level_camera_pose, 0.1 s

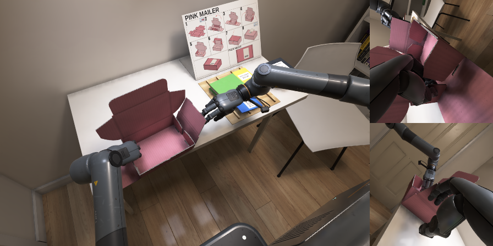R 97 625 472, -56 83 -9, -72 -53 -44, 56, tips 16 11 124, 27 83 125, 6 83 124, -13 41 67. L -206 680 349, -26 84 48, -88 0 -48, 0, tips 17 -39 123, 24 -53 124, 6 -52 123, -13 -51 121. Base. Camera 1501, 0 81 59, 100 0 0
R524656368444583491428447456056t500500500i500500500m500500500r500500500 L448670337474584548412500452000t500500500i500500500m500500500r500500500 B500500500

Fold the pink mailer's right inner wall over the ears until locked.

R516654364444582487429444458056 L448671337475585547412500452000t507471486i499518491m500508497r500504498
